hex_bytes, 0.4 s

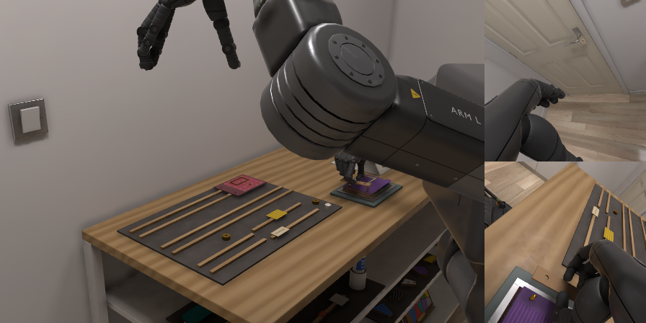R 340 591 1398, 7 99 -9, -63 -2 -78, 8, tips 18 30 106, 19 60 108, 6 45 65, -10 41 58, -22 41 52. L -70 115 715, 0 100 0, 100 0 -9, 96, tips 15 12 123, 21 -106 124, 4 -106 125, -13 -107 122, -28 -104 102. Base. Camera 646, 0 35 94, 100 0 0

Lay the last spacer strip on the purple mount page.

80D795816800800800FFF8008008007FC7EE7F2800800800800800800800800800800800800800800800000800800800800800800800800800800800800800800800800800800
